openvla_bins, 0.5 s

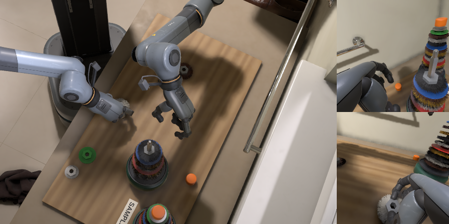R -159 -15 1546, 15 4 99, 78 61 -14, 12, tips 18 25 108, 25 64 109, 6 44 70, -13 40 62. L 2 45 1334, -33 62 71, -81 -57 12, 29, tips 17 -15 108, 27 -77 109, 6 -44 74, -13 -41 66. Base. Camera 1463, 7 -38 -92

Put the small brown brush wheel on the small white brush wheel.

128 156 48 127 139 152 23 128 126 129 128 130 129 128 128 125 128 129 125 149 94 209 131 109 83 76 128 128 128 128 128 128 128 128 128 128 128 128 128 128 128
